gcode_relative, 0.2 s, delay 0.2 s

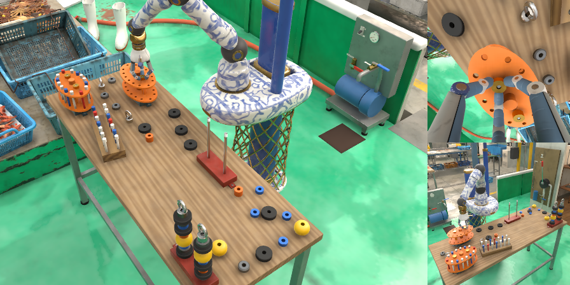R 334 -330 152, 0 0 -100, 54 -84 0, 22, tips 0 -19 147, 18 9 146, -16 9 146. Base. Camera 1098 1300 1326, -44 -60 -67, -82 58 1

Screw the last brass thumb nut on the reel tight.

G91 G1 X0.4 Y-0.5 Z0.3 A-0.3 B-0.5 C-23.5 S7.1
M100 (thumb) 0.0 0.2 -1.5
M100 (index) -0.8 1.1 0.1
M100 (middle) -1.2 0.3 0.1
